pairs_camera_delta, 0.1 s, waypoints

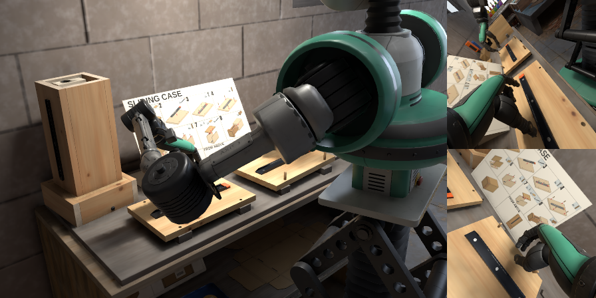R 163 -43 1393, 3 92 38, -90 -14 41, 13, tips 15 33 124, 24 61 125, 7 61 125, -10 40 66, -22 39 59. L -102 78 1131, 3 92 39, -76 28 -59, 71, tips 14 12 123, 16 -105 124, 6 -44 74, -10 -40 66, -21 -39 59. Base. Camera 1454, -3 -92 -38

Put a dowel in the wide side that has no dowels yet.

R: position x=+0 y=+1 z=-1 grip=-1 thumb thumb_x=+0 thumb_y=+0 thumb_z=+0 index index_x=+1 index_y=+0 index_z=+0 middle middle_x=+0 middle_y=+0 middle_z=+0 ring ring_x=+0 ring_y=+0 ring_z=+0 little little_x=+0 little_y=+0 little_z=+0 | L: position x=-5 y=-9 z=-9 rotation rx=+1.0 ry=-4.9 rz=-2.8 grip=-1 thumb thumb_x=+0 thumb_y=+0 thumb_z=+0 index index_x=+1 index_y=+0 index_z=+0 middle middle_x=+0 middle_y=+0 middle_z=-1 little little_x=+0 little_y=+0 little_z=+0 | base forward=+0 left=+0 turn_left=+0.0
